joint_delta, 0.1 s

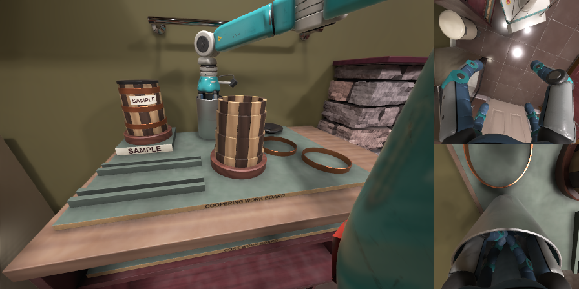R joints 80 68 -86 70 -83 75 117, 557 -457 123, 7 -5 -100, 15 99 -4, 0, tips 0 -6 119, 9 0 121, 0 4 119, -6 0 121. L joints 82 100 -58 130 -65 94 -101, 314 359 282, 1 -1 -100, -89 -46 0, 102, tips 0 58 123, 58 0 123, 0 -58 123, -58 0 123. Torso joints 450. Base. Head -46 26. Camera 140 -67 255, 62 -65 -43, -72 -69 0

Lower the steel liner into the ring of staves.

R514520498541475492530569t500468504i532500503m500541501r462500500 L500501500500500500500501t500500500i500500501m500500501r500500501 B500500500
